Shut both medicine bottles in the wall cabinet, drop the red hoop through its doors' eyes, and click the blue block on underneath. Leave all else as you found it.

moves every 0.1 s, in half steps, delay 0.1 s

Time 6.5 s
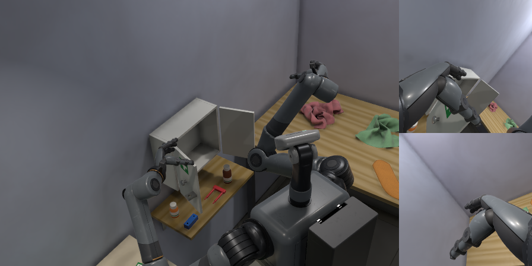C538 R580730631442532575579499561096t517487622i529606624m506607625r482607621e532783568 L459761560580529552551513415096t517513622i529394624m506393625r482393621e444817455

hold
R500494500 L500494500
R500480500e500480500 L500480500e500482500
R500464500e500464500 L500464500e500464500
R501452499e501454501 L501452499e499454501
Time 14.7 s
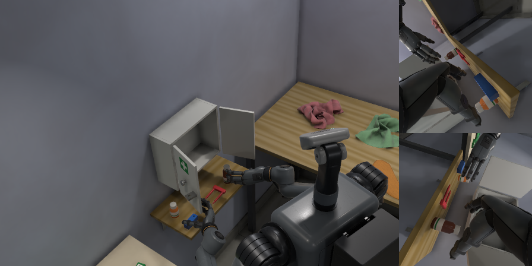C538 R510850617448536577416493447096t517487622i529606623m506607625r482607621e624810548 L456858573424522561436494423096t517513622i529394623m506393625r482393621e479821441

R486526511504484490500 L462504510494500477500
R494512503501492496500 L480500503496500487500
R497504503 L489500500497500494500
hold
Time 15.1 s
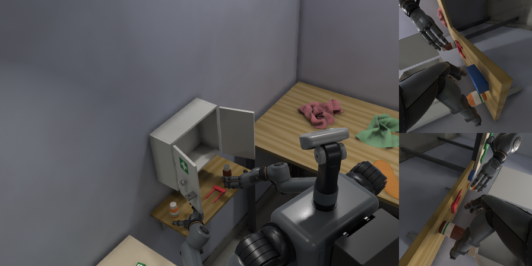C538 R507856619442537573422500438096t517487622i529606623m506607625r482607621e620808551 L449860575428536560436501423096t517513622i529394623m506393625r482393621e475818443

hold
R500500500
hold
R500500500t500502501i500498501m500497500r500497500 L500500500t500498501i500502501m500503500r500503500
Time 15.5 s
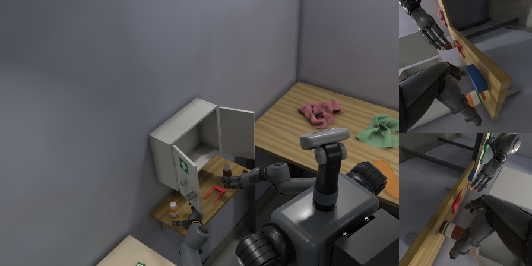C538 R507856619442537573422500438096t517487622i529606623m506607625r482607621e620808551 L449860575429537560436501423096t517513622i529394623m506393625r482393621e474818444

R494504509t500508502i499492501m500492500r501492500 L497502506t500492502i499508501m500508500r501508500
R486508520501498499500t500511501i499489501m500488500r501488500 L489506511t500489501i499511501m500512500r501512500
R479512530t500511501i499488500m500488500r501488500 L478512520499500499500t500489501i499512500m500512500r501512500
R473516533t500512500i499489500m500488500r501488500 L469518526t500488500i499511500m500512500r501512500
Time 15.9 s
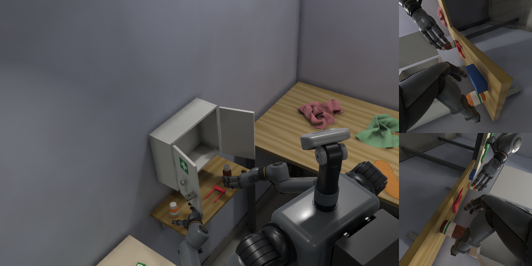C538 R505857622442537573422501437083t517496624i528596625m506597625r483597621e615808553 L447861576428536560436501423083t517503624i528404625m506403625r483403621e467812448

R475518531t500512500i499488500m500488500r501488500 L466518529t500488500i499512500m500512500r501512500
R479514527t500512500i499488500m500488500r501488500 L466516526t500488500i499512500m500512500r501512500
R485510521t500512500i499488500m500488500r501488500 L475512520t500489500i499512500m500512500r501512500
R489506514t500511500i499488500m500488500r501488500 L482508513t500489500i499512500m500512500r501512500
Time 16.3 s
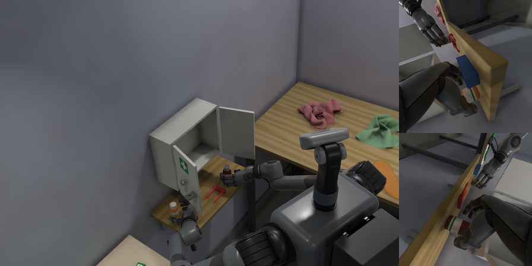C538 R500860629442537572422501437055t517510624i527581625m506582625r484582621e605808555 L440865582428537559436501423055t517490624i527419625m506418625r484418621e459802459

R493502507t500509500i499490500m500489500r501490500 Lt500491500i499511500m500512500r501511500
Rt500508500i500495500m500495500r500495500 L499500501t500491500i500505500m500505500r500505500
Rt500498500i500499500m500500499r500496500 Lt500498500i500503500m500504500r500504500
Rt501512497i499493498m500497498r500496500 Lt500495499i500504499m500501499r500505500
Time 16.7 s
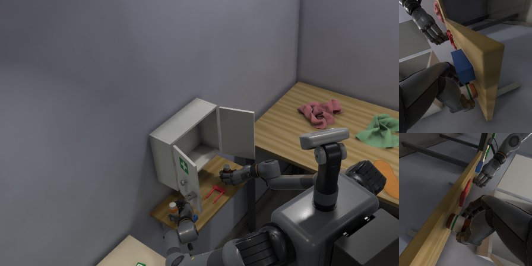C538 R499861630442537572422501437037t517519624i526572625m506572625r485571621e602808555 L439865584429537559436501423035t517481624i526429625m506428625r485429621e459801461

Rt502525493i499485496m500493498 Lt501481495i499512497m500506498
Rt503534489i498481495m500490498r500494498 Lt503469490i499518495m500509497
R500492500t503532490r500494498 L501490499500498500500t503471491
R500480500i498480494m500489497 L503480500501498501500i498519495m500511497r500505498
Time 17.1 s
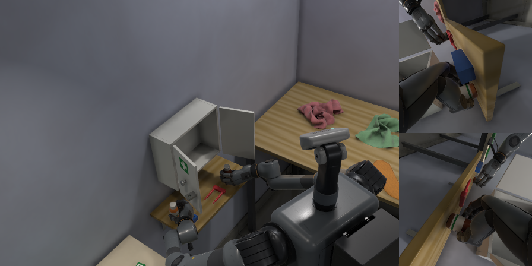C538 R499861630442537572422501437033t517521623i526571625m506571624r485569621e603807555 L439865584429537559436500423031t517478623i526430625m506429624r486433621e459801461

R497466497500504500500t502529492i499481495r500496499 L511480500507496501500t503475493i499518495
R493452496500510500500t502525493i499484496m500492498 L518484498510490501500t503478494i499516496m500510497r500504499
R486432492500514500500t501521495i499487497m500493499r500497499 L531492497510486504500t502481496i499513497m500507499r500501500
R480414489500518500500t501517497i499490498m500495499r500498500 L540496497509486506500t502485497i499510498m500506499e578568481
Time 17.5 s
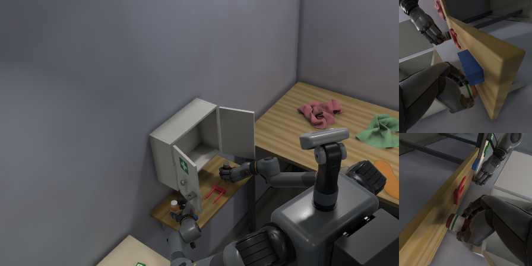C538 R498853630446537575419501441033t517520623i526570625m506570624r485568621e609805557 L441861584425534557441504420031t517479623i526431625m506430624r486435620e467810456

R474402489501520501500t501513497i499492498m500496499 L550500501506486503500t501488498i499509498m500505499
R474402492501518501500t501511498i500493499r500499500 L552500507503486503500t501490498i499507498m500504499
R473406496500518500500t500510498i500494499m500497499 L552498512499486501500t501492499i500506499m500503499r500500501
R477420500500516500500t500511498r500498499 L548492517496488501500t501493499i500505499e581528518
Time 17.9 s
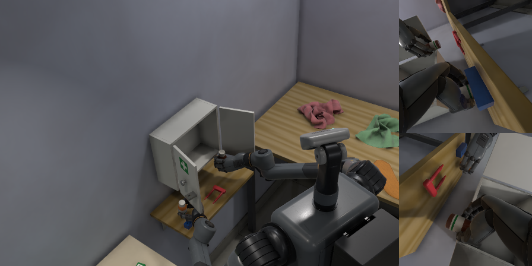C538 R493832628457537582412501453034t517519623i526570625m506570625r485569621e612795565 L451861584419531550449506414033t517480624i526431625m506430625r486435621e486822456

R483440500501512501500t500514498i499492498m500496499 L547484518496492499500t501491499e560516519
R492464500500506500500t501515497i499491498 L541474518494494497500t501489498i500506499r500503499e537506517
R494480500500504500500t501516497m500495499 L533460518494496497500t501488498e510500515
R497490500 L526446520494496497500e482492516
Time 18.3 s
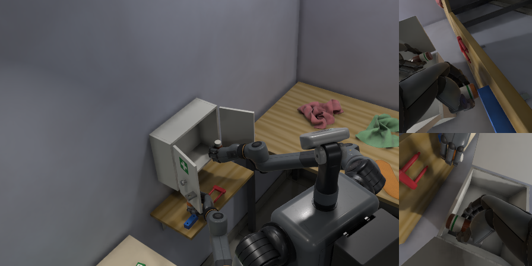C538 R490821629463537586408501460034t517519623i526570625m506571624r485568621e611788569 L461857588417535544454503411033t517481624i526431625m506431625r486436621e494824459

Rr500499500 L517424520494490497500e459482522
R500498500 L511404520496482499500r500501500e454472536
L506396523496474499500e464466551
L500400523499470499500e471462564
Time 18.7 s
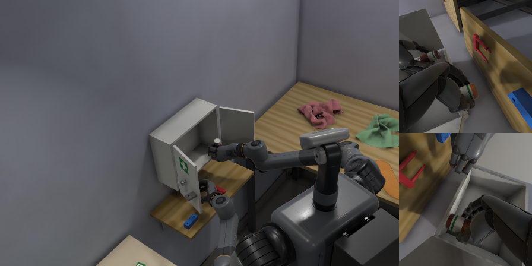C538 R490820629464537586408501461034t517519623i526570625m506570625r485569621e611788569 L464840591414537534463501407033t517481624i526431625m506431625r486436621e486818467

L497426520500474500500e478464557
L496452513500482500500e490474541
L497474506500490500500e497486523
L499486501e494490511
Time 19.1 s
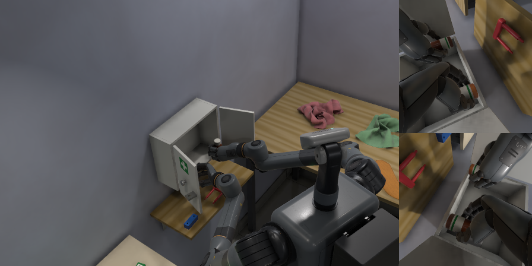C538 R490821629464537586408501461034t517519623i526570625m506570625r485569621e611788569 L463826595410538520479500402033t517481624i526431625m506430625r486436621e483813476

L500496500501498501500e493494504
L500500500
L500500500
hold
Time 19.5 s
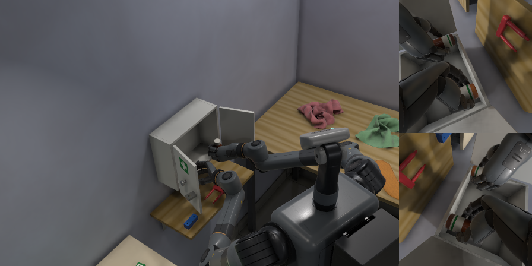C538 R490821629464537586408501461034t517519623i526570625m506570625r485569621e611788569 L463825595409537518480501402033t517481624i526431625m506430625r486436621e482812476

hold
hold
R501498499
R501498499
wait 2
R486498509499500499500 L487500510499500499500
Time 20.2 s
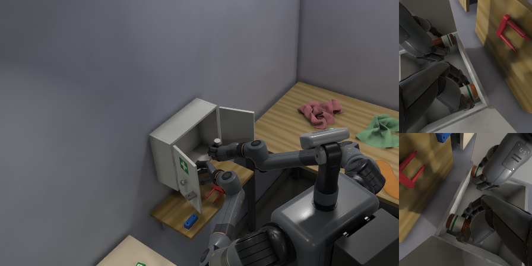C538 R490820629464537586408501461034t517519623i526570625m506570625r485569621e612788569 L463825595409537519480501402033t517481624i526431625m506430625r486436621e482812476

R472500520 L472502523499500496500
R458502531497500500500 L459502533500500494500
R454506536496500499500 L454506536499500493500
R456506533 L456506533e486470528
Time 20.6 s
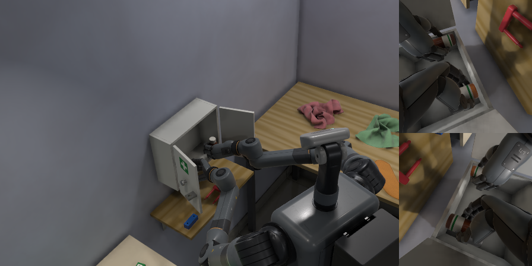C538 R482821635464539585408500461034t517519623i526570625m506570625r485569621e601786570 L455826601410541518481500402033t517481624i526431625m506430625r486436621e482808482

R465508527 L465508527500500497500e480468526
R479512516 L477510517e486478517
R490510507 L489510509
R499508501 L496508501
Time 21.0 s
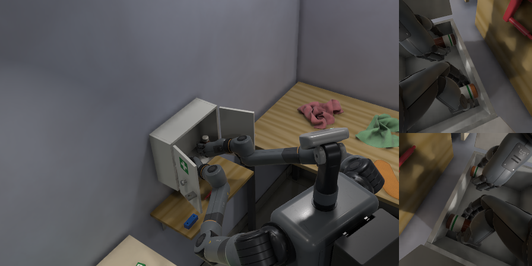C538 R477824639464539585408501461034t517519623i526570625m506570625r485569621e593787569 L450828606411542517481500402033t517481624i526431625m506430625r486436621e479803485

hold
R501500499 L503502500
hold
hold
hold
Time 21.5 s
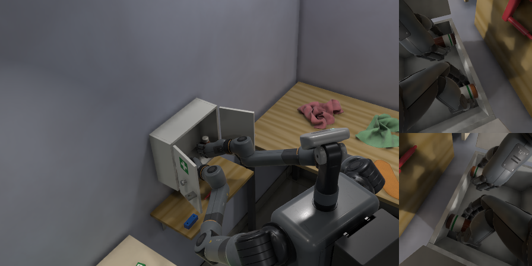C538 R477824639464539585408501461034t517519623i526570625m506570625r485569621e592788568 L450829606411542518481500402033t517481624i526431625m506430625r486436621e479803486

hold
Rt500511498i500494498m500496498 L500500500t500492499i500505499
Rt500504500i500498500m500499500r500499500 Lt500497500i500502500m500501500r500501500
Rt500499500i500501500m500501500r500501500 Lt500501500i500499500m500499500r500499500
Rt500499500i500501500m500502500r500502500 Lt500501500i500498500m500498500r500498500
Rt500499500i500502500m500502500r500503500 Lt500501500i500498500m500498500r500497500
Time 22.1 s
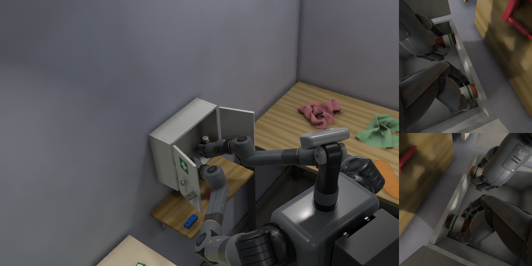C538 R477824639464539585408501461038t517517624i526571625m506572625r485570621e592788568 L450829606411542518481500402036t517482624i526430625m506429625r486435621e479803486

R501500499t500498500i500503500m500503500r500503500 L501500499t500502500i500497500m500497500r500497500
R507498490t500495500i501507500m500506500r499507500 L511498494t500505500i501493500m500494500r499493500
R514496483t500490500i501512500m500511500r499513500 L520496489t500509500i501488500m500489500r499489500
R522496474t500489500i501514500m500513500r499514500 L531494483t500512500i501486500m500486500r498483500
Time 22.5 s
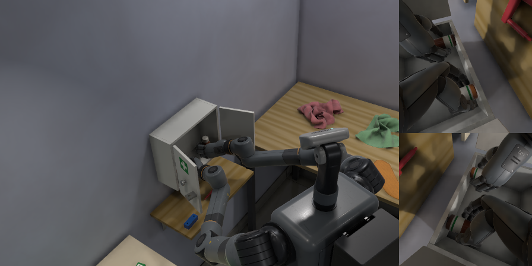C538 R478824637464539585408501461049t517512624i526578625m506578625r485578621e595788569 L452828605411542518480500402048t517487624i526422625m506423625r485427621e479805485

R529496467t500493500m500510500r499511500 L538494479t500507500r499485500
R541492464 L544492470
R545490466 L544492464
R539492471 L535492467
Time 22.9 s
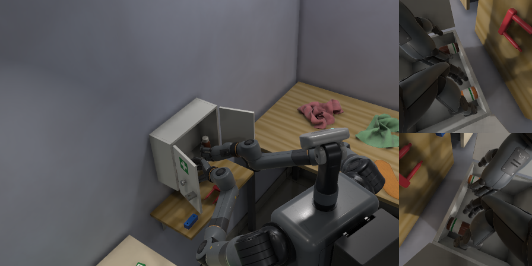C538 R486822630464539585408501461066t517505624i527588625m506588625r484588621e607787570 L461827599411542518480501402065t517494624i527413625m506413625r484413622e480809480

R530496479 L525494474
R517498489 L514498486
R507500496 L506500494
hold
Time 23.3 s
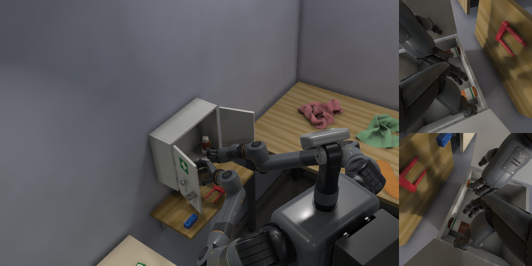C538 R491822627464539585408501461066t517505624i527588625m506588625r484588621e612787569 L465826595411542518480500402065t517494624i527413625m506412625r484413621e481811477

hold
R500498500
hold
R501498499 L503500497
R514496494497496503500 L511502486500500503500
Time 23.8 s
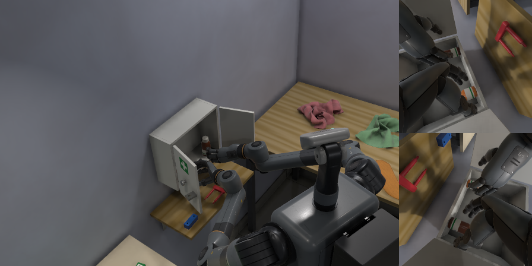C538 R491822627464539585408501461066t517505624i527588625m506588625r484588621e612787569 L465826595411542518481500402065t517494624i527413625m506412625r484413621e481811477

R530490487493492507500 L524506467501500507500
R554480477487488513500 L541508442504500513500
R573470471483484517500 L555510422504500516500
R589464467483480520500 L556512406506498517500e498528431
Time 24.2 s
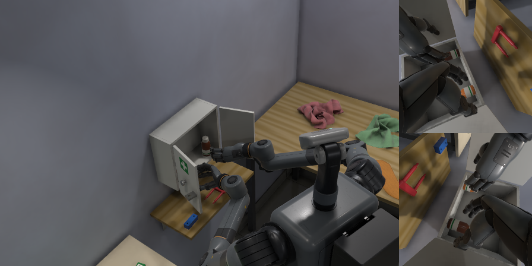C538 R499819623456542579411491455066t517505624i527588625m506588625r484588621e626786566 L471828586409536519480501402065t517494624i527413625m506412625r484413621e481816468

R595462470482478521500 L550514401507500518500e492522425
R597464478482480519500 L535516397507502518500e489516417
R592464489483482517500 L520516397506502517500e484508414
R588464502485484518500 L503516391504502516500e474496407
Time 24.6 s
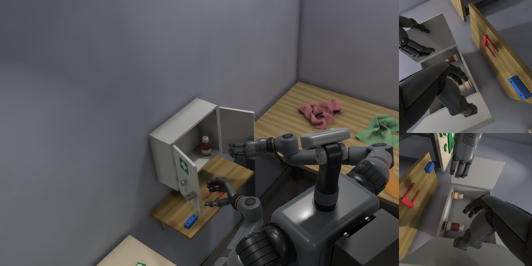C538 R518811617439544566421473445066t517505624i527588625m506588625r484588621e645784558 L480830564405523522479504402065t517494624i527413625m506412625r484413621e478819450

R584466518487486518500 L488514393504502516500
R582464536489490520500 L474512404504502516500
R578462549490492521500 L461510423502500513500
R564464558490494521500 L447508442501498510500
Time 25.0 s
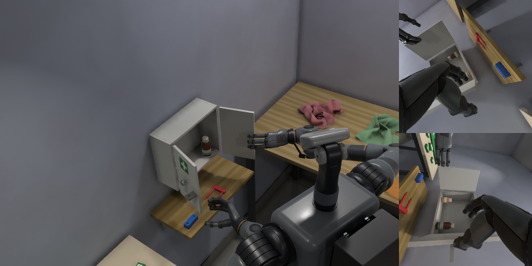C538 R536803620427540555432457441066t517505624i527588625m506588625r484588621e652780553 L477833543404513524476505403065t517494624i527413625m506412625r484413621e471815431

R549468562490496521500 L437508458501496510500
R527468566492500520500 L425508477500496508500
R512470568492504517500 L417506494499494507500e469470489
R493472564492504514500 L418504512499494507500e473478510
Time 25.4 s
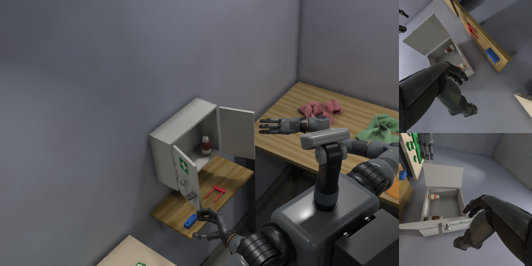C538 R545795634420532551441443442066t517505624i527588625m506588625r484588621e648782556 L462834535403506522478504402065t517494624i527413625m506412625r484413621e465808424

R478474560492504514500 L425504527499494507500e482490521
R464476554493504513500 L438502543499494507500e490500535
R454482544493504510500 L449502551497494506500e495506545
R455488531494504506500 L462500550
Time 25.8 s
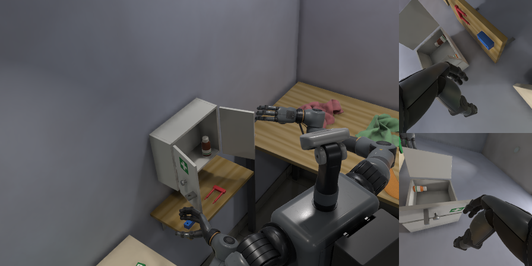C538 R539790646418526551446434447066t517505624i527588625m506588625r484588621e635784563 L447834542402501517483502402065t517494624i527413625m506412625r484413621e462807431

R461494517497502503500 L475500543499498501500
R469496500 L497500534499500501500
R474498486 L519500527
R483498472500504500500 L535500518
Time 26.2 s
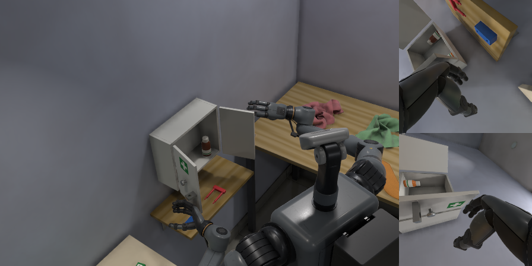C538 R531788649418526551447432449066t517505624i527588625m506588625r484588621e630785565 L444835551401500516484500401065t517494624i527413625m506412625r484413621e463809438

R488498460500506500500 L550498512
R485498449501508501500 L564498509
R477498441501510501500 L571500514
R464500442500510500500 L572500526e531522539
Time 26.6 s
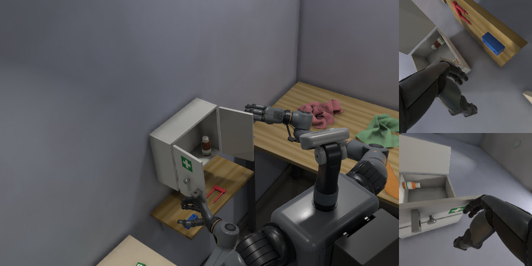C538 R527788640421525555445432452066t517505624i527588625m506588625r484588621e636790560 L455835554401500516484500401065t517494624i527413625m506412625r484413621e469814442

R453500445500512500500 L567500541e533518552
R442500454500514500500 L553500555
R433500465500514500500 L534502565
R429500478500516500500 L515500573
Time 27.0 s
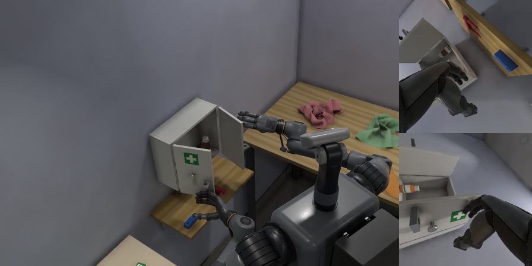C538 R517788629427526563440432458066t517505624i527588625m506588625r484588621e633799555 L468834564401500516484501401065t517494624i527413625m506412625r484413621e476817455

R428500491501516501500 L498500579
R432500503501516501500 L481500574
R441500512500516500500 L471500564
R455500514500514500500 L466500546
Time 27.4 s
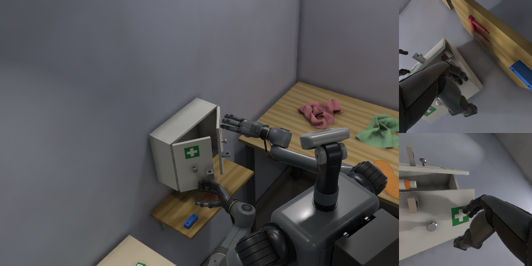C538 R502788629434525571436432465066t517505624i527588625m506588625r484588621e618808553 L467835580401499516484500401065t517494624i527413625m506412625r484413621e480815468

R466498514500510500500 L469498531
R479498513500508500500 L475498520
R486500511500506500500 L483500511
R493500507 L489500506
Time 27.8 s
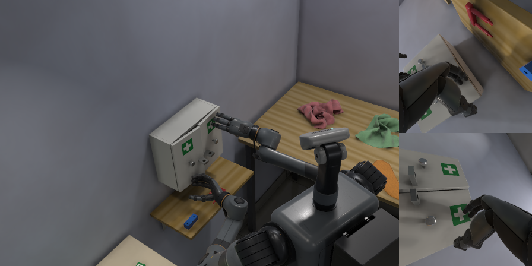C538 R495789632440525576433432470066t517505624i527588625m506588625r484588621e609810552 L461835586401500516484500401065t517494624i527413625m506412625r484413621e480813472

R497498503
hold
L500500500
hold
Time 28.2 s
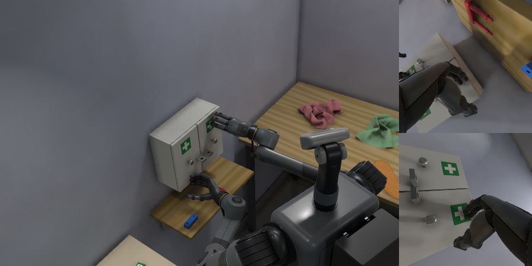C538 R495788633440525576433432470066t517505624i527588625m506588625r484588621e609810552 L460835587401500516484500401065t517494624i527413625m506412625r484413621e479812472

hold
R513500490t500497500i500503500m500503500r500503500 L508500494t500504500i500496500m500496500r500496500
R525500480497500500500t500491500i501509500m500509500r499509500 L515500487t500510500i501490500m500490500r499490500
R531508474489502500500t500486500i501514500m500514500r499512500 L520500480501502499500t500515499i501486499m500485500r499485500
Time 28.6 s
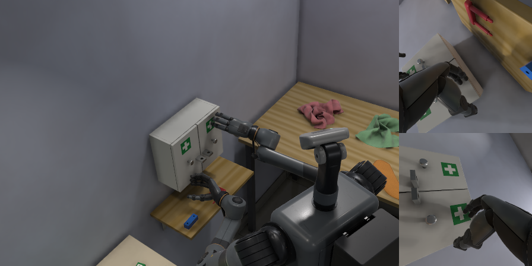C538 R497789631440526576433432471073t517502624i528592625m506592625r483592621e612810551 L461835586401500516484500401073t517498624i528408625m506408625r483408622e480813471

R531522471477504497500t500485498i501511499m500516500r499512500 L521502479501504499500t500515498i501486498m500485500r499485499
R531548469463504495500i501508499r499508500 L520514477503508497500i501491498
R532570467452506495500i500505499r499507500 L515524476506510494500
R531586469446508492500 L510536473507514493500e479502468
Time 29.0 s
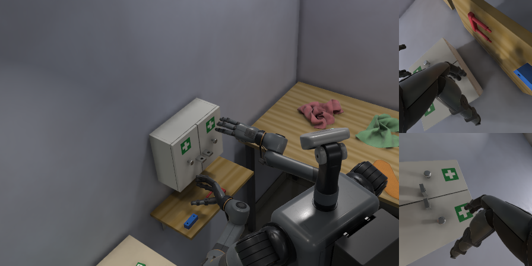C538 R504799624444546569430429491096t517488622i529605624m506607625r482605621e620812546 L465838581402502522478503402096t516512622i529394623m506394625r482394621e478815466

R525594472443508489500 L505546469506516491500e474498463
R514602477442510488500 L500558463503518489500
R501604484441512486500 L498566462503520486500
R489604492440512483500 L495568462501520484500
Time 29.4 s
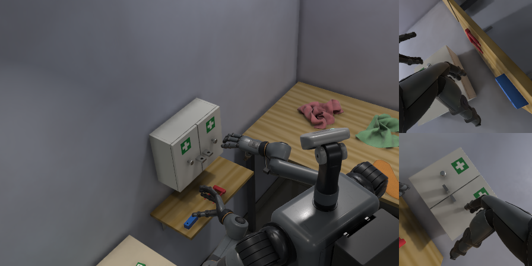C538 R508822618453576546426438526096t517487622i529605624m506607625r482607621e624812545 L466850574407509535466509406096t516513622i529394623m506393625r482394621e473814457

R480600497442512485500 L493566465500518486500
R475598500442512485500 L493556470498516487500
R472594503442512482500 L494546475497514489500
R463588509443512481500 L496532482499510493500
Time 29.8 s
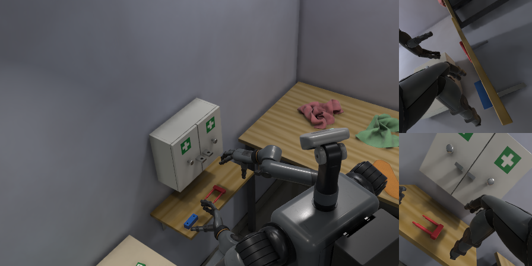C538 R503844617466594511424466555096t517487622i529605624m506607625r482607621e614810551 L465863567413518546455512411096t516513622i529394623m506393625r482394621e468813451

R456578513449512481500 L496518490499506496500
R452560517456512482500 L499510496
R455540517465512485500 L500504497
R469522512477508492500 L500502497501500499500
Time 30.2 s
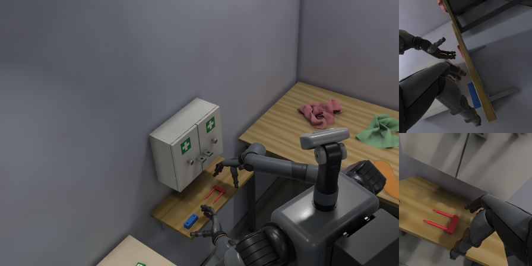C538 R494858619478596480427497568096t517487622i529605624m506607625r482607621e594803558 L465866566415520548453512412096t516513622i529394623m506393625r482394621e467812450

R482510507489506494500
R493502504494504497500 L500498500500500500500
R496500501 L501498501
hold
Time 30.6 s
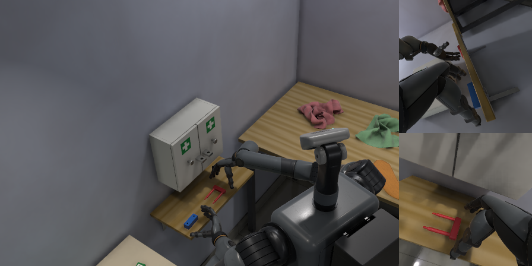C538 R491859620479594475429503570096t517487622i529605624m506607625r482607621e587800559 L465865566415521549453513413096t516513622i529394623m506393625r482394621e467812450

hold
hold
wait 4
R501502501
hold
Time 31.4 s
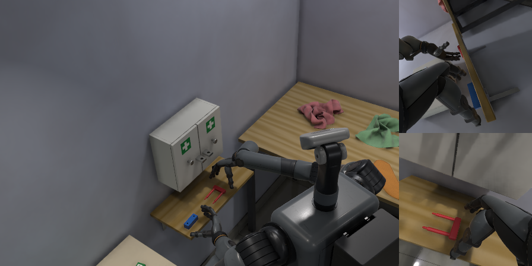C538 R491860620479595475429503570096t517487622i529605624m506607625r482607621e587800559 L465866566415521549453513413096t516513622i529394623m506393625r482394621e467812450

hold
R499498499
hold
hold
R500500500
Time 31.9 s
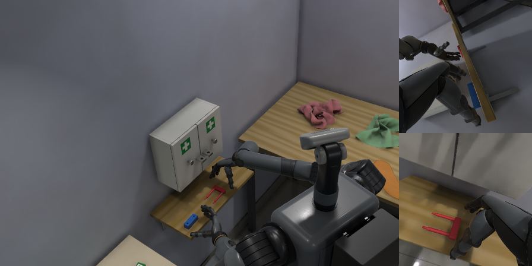C538 R491859620479595475429503570096t517487622i529605624m506607625r482607621e587800559 L465866566415521549453513413096t516513622i529394623m506393625r482394621e467812450

Lm500510500r500503501
Lm500532493r502524500
Li500501500m500557468r505558481
Lm500550453r505560455
Lm500527460r502538449
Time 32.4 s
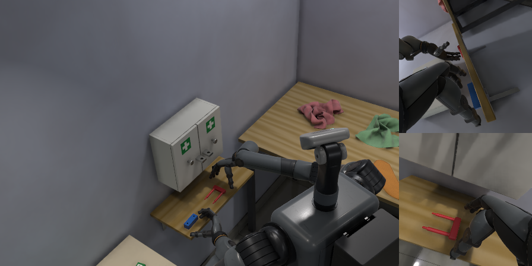C538 R491859620479595475429503570096t517487622i529605624m506607625r482607621e587800559 L465866566415521549453513413074t516513622i529395623m506449596r487449603e467812450

Lm500507480r500511465
Lm500501494r500501489
Lm500500498r500500495
hold
